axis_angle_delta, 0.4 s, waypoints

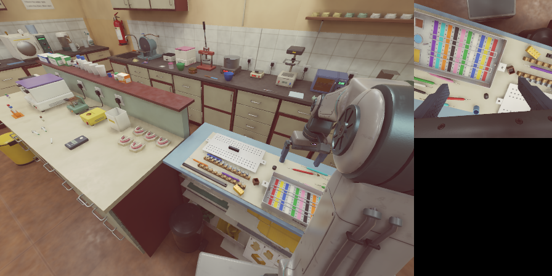R 468 -103 273, 0 0 -100, 0 100 0, 110. Base. Camera 7 165 725, 75 14 -64, 18 -98 0

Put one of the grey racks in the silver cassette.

position: 0.0 0.2 0.0
base: 0.5 0.0 -3.7
